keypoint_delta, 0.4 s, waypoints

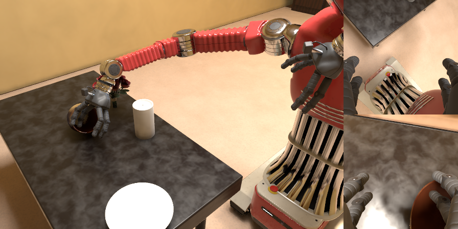R -318 631 816, -38 74 -56, -83 0 56, 99, tips 18 -58 147, 18 57 147, -18 57 147, -18 -57 147. L 344 385 686, -40 85 34, 4 -35 94, 126, tips 18 74 147, 18 -74 147, -18 -74 147, -18 74 147. Camera 1185, 0 57 82, 100 1 0

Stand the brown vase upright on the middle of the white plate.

R514471477526514496476500518t500486501i500517500m500518499r500483500 L500500500500500500500500500
